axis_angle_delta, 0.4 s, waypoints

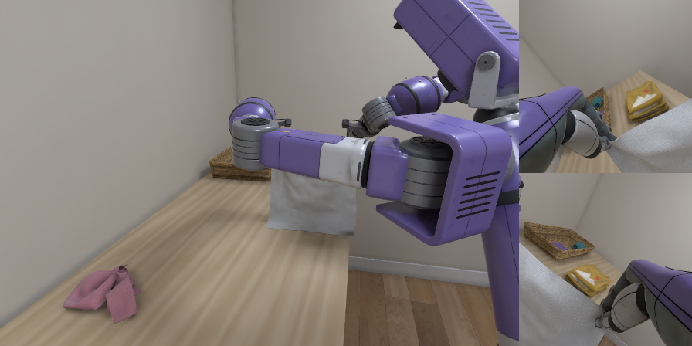R 559 -30 1046, 32 -3 -95, 87 -38 31, 0, tips 15 37 126, 20 49 125, 4 49 126, -13 47 121. L 708 160 1051, 26 -22 -94, -78 52 -34, 0, tips 11 -46 123, 22 -47 124, 4 -52 128, -13 -47 122. Base. Camera -318 634 1333, 88 -36 -30, -38 -92 -3

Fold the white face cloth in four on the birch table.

right position: 1.0 -1.0 -0.7; rotation: -0.48 -0.88 -0.07 2.0; thumb: 0.3 2.7 -1.1; index: 0.0 -1.4 -0.6; middle: 0.1 -0.8 -0.5; ring: 0.0 0.0 0.0
left position: 1.0 -1.1 -0.7; rotation: -0.53 -0.84 0.12 2.2; thumb: 0.6 -1.8 -0.8; index: -0.2 1.2 -0.5; middle: 0.0 1.0 -0.6
base: 0.0 0.0 0.0
